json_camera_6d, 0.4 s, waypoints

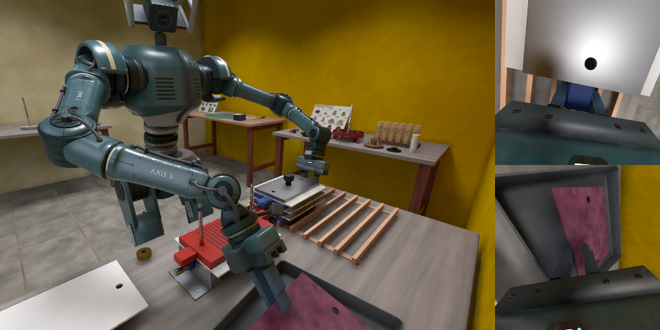R 51 233 414, 46 88 -13, 60 -41 -69, 20. L 217 95 894, -20 97 12, -70 -23 67, 32. Base. Camera 406, 2 -95 -31
{"right": {"position": [0.051, 0.233, 0.414], "rotation": [0.660, -0.240, 0.712, 0.597, -0.407, -0.691], "gripper": 0.020}, "left": {"position": [0.217, 0.095, 0.894], "rotation": [-0.681, -0.049, -0.731, -0.704, -0.233, 0.671], "gripper": 0.032}, "base": [0.000, 0.000, 0.000]}

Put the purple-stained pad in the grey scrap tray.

{"right": {"position": [0.045, 0.259, 0.428], "rotation": [0.656, -0.240, 0.716, 0.654, -0.291, -0.698], "gripper": 0.020}, "left": {"position": [0.217, 0.096, 0.894], "rotation": [-0.669, -0.045, -0.742, -0.716, -0.228, 0.660], "gripper": 0.000}, "base": [0.001, -0.001, 0.000]}
